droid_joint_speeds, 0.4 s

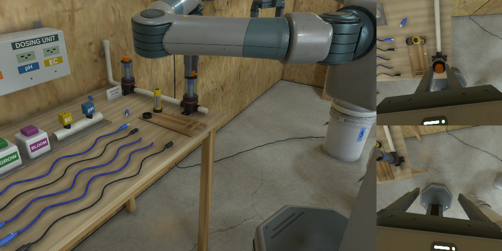R joints 105 15 -80 115 -71 96 -78, 442 13 1037, 0 0 -100, 0 -100 0, 128. L joints 90 54 -79 115 -86 101 -96, 537 294 943, 0 1 -100, 38 -93 -1, 38. Torso joints 622. Base. Camera -275 974 1294, 68 -56 -48, -63 -78 1

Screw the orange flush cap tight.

[0.02, 0.00, 0.01, -0.02, 0.02, 0.01, -0.01, 0.00, 0.10, 0.01, -0.09, 0.01, 0.03, -0.05, 2.08, 0.70, -0.013, 0.000, 0.000, 0.000]
